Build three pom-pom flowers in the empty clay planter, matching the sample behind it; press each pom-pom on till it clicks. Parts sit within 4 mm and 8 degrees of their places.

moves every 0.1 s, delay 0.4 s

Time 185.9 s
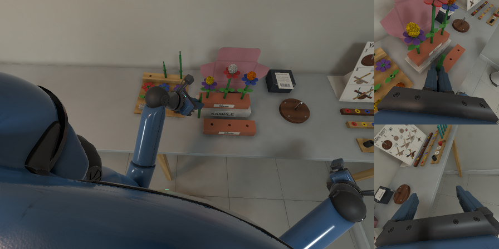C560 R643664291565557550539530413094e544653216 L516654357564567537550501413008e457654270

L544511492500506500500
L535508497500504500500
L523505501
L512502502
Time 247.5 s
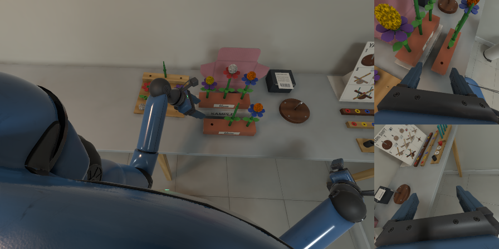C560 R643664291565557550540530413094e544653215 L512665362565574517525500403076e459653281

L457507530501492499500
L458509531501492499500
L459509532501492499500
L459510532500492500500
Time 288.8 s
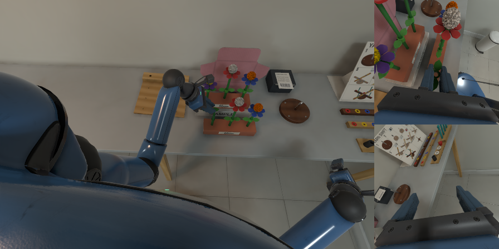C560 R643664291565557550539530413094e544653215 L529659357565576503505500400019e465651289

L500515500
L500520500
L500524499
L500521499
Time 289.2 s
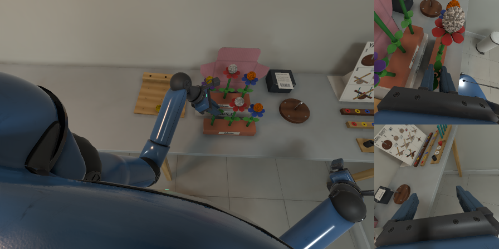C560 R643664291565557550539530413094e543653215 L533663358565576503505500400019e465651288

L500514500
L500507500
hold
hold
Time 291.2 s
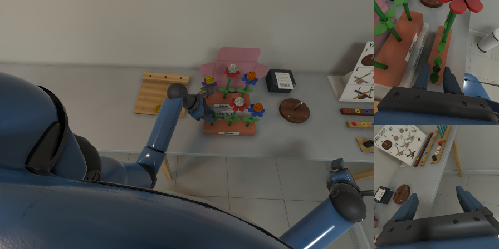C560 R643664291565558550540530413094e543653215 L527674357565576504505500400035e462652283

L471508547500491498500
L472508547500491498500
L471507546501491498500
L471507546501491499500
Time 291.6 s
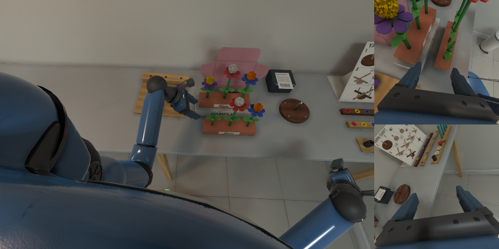C560 R643664291565557550540530413094e544653216 L511670364566575507510500401073e459652287

L471508547501491499500
L472510547501491499500
L474512545501491499500
L482516537501493499500
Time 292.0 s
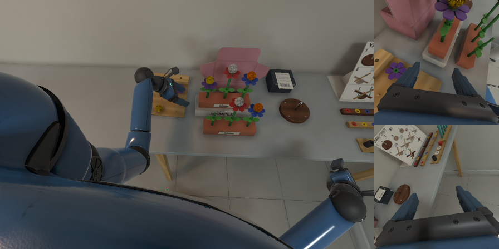C560 R643664291565557550540530413094e544653215 L496674387567572516524499403081e456648299

L490519526501495499500
L497516514
L501510505
L502505501
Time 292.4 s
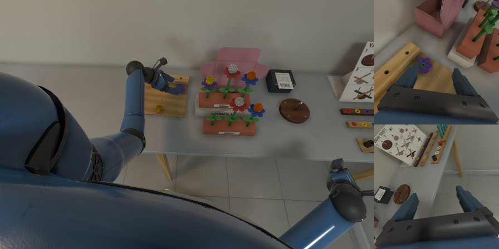C560 R643664291565557550540530413094e544653215 L484679407566570526537499407081e452641312

L502503501
hold
L500500500
hold
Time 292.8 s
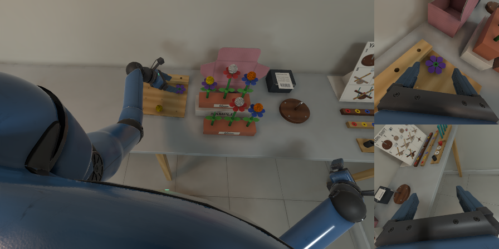C560 R643664291565557550540530413094e544653215 L482685414566569529541499409081e450637318

hold
L508504503500499500496
L515509506
L520513508
L520516509
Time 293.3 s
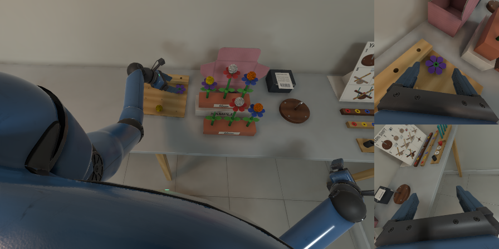C560 R643664291565557550540530413094e544653215 L482686415566570529541500409081e451637318

L513517506
L505516502
L502511500
L500507500500500500496
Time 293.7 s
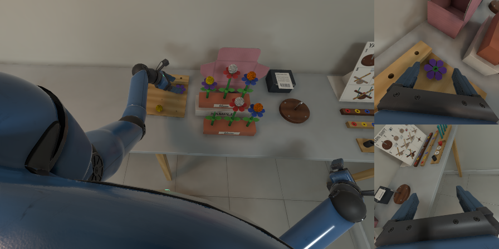C560 R643664291565557550540530413094e544653216 L488690417565570529541500409077e453635321

L500504500
L500502500500500500496
hold
L500501500500500500496
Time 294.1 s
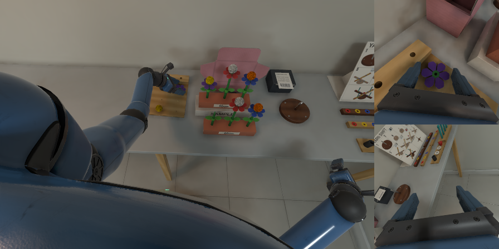C560 R643664291565558550540530413094e543653215 L491696419565570529541499409077e454632325

hold
L500501500500500500496
L500499500
L500490500
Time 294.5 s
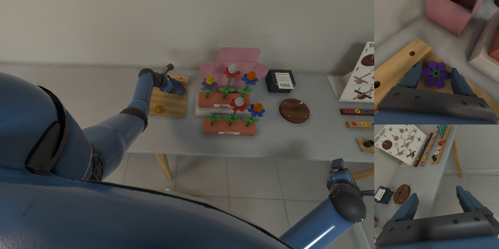C560 R643664291565557550540530413094e544653216 L491698419566570529541500409069e454632326

L500479499
L499470494
L498466487
L497468474
L496473461500499500500
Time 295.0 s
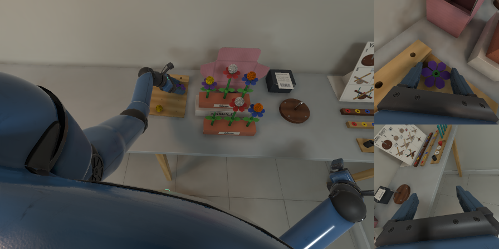C560 R643664291565558550540530413094e544653215 L491695419565570530541500409069e454632325

L499478453
L504481449500499499500
L510482449
L515482450
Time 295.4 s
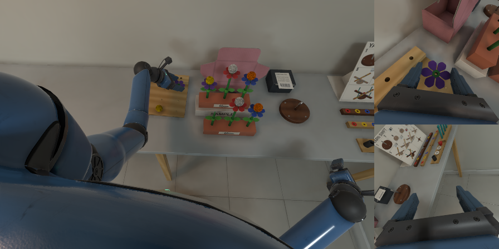C560 R643664291565557550539530413094e544653215 L490681411565570530542500409069e454639315

L519482452499499500500
L521483453
L523483453500499499500
L524482453
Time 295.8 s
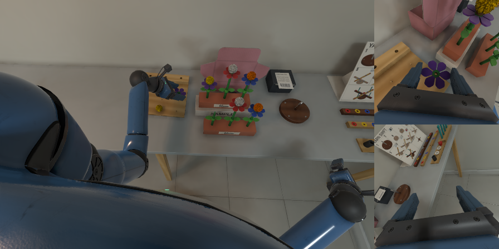C560 R643664291565557550539530413094e544653216 L492673392564570532544500410069e455650295

L525482454
L526484458500499500500
L528488469
L527493481
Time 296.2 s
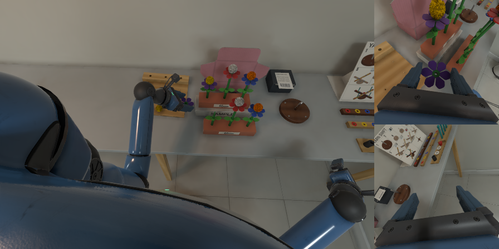C560 R643664291565557550539530413094e544653215 L502664368564570533546500411069e456654277

L520497493
L512500501
L507501503
hold
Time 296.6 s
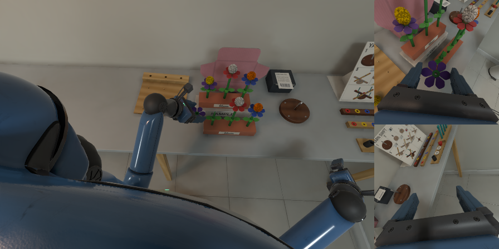C560 R643664291565557550539530413094e544653216 L514658352563570534547501412069e455654265

L501500500
hold
hold
hold
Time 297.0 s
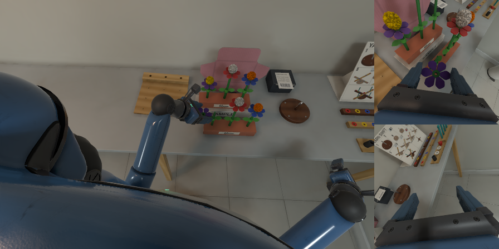C560 R643664291565558550540530413094e544653215 L519658351563570534547500412069e456654266

L509500505
L519500510
L526501513
L527502514
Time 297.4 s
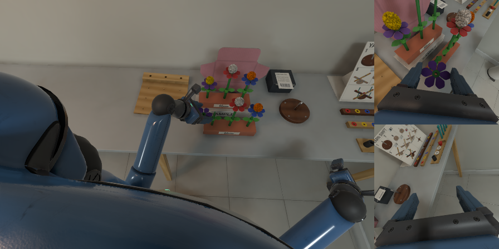C560 R643664291565557550540530413094e544653216 L519658352563570534547500412069e456654266

L520504511
L511507506
L504508502
L500506500
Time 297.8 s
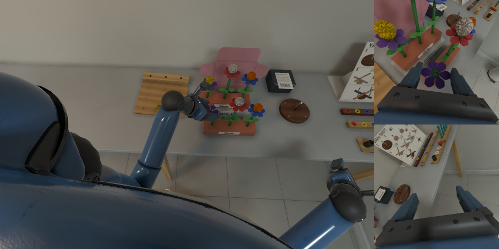C560 R643664291565557550539530413094e544653215 L528659356563570534547500412069e458654271

L499504500
hold
L500500500
hold
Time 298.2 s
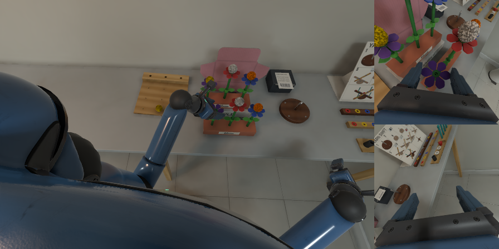C560 R643664291565557550540530413094e544653215 L532662359563570534547500412069e460654275

L500500499
L500505499
L500509500
L500511500
L500509500500500500514
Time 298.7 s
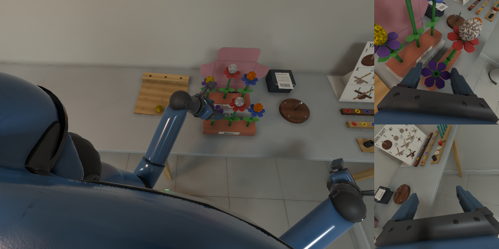C560 R643664291565557550540530413094e543653215 L532662359563570534547500412069e460654274

L500506500
hold
hold
hold
